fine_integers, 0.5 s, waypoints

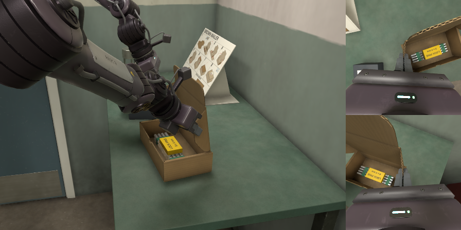R 482 -192 149, 70 17 -70, 30 -95 6, 2. L 512 70 166, 42 -18 -89, -50 -86 -6, 2. Base. Camera 112 -803 532, 40 81 -43, 90 -44 1
48245,-19231,14931,-27994,-4650,-11978,184,51185,6993,16554,28905,-7978,7114,153,0,0,0

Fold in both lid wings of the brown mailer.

47678,-17446,14560,-28858,602,-13139,14,50163,5613,16105,29913,-2632,8073,22,15,3,-2
